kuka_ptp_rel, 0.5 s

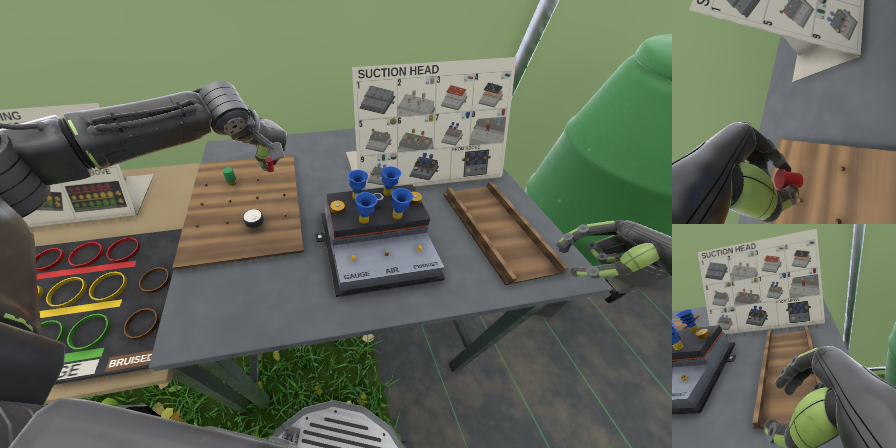R joints 2 61 12 98 -76 66 -171, 445 -351 105, -4 72 -70, 100 8 2, 37, tips 15 21 124, 23 73 125, 7 73 125, -10 40 66, -21 39 59. L joints 94 50 -97 90 63 -56 19, 611 271 105, 13 29 -95, -90 43 1, 4, tips 15 -33 124, 16 -61 125, 7 -44 65, -10 -41 58, -21 -40 52. Torso joints 366. Base. Head 10 49. Camera 99 13 512, 65 12 -75, 18 -98 0

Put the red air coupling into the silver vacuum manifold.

R: GRIP(37.1)
L: PTP_REL {A1 6.35, A2 -5.69, A3 1.18, A4 13.48, A5 -1.51, A6 -13.15, A7 15.91}
L: GRIP(0.0)
L: SET_middle({middle_x 0.1, middle_y -1.0, middle_z -1.5})
L: SET_ring({ring_x 0.4, ring_y -1.0, ring_z -1.1})
